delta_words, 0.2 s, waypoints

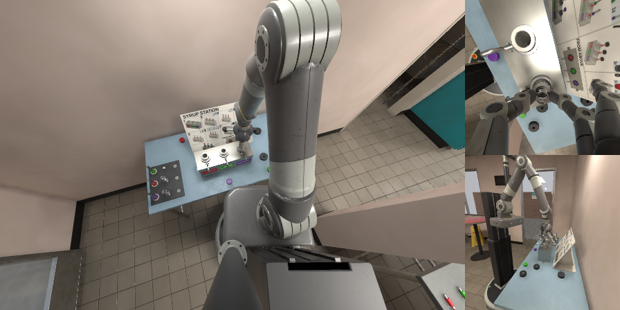R 52 760 460, -1 100 4, 6 -4 100, 18, tips 0 -22 175, 30 100 175, 0 19 178, -30 108 170. Base. Head 0 63. Camera 944, 0 89 45, 100 0 0

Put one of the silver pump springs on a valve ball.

R down 3 tipaway 0 close 15t500521491i500500500m500466483r500500500 B500500500
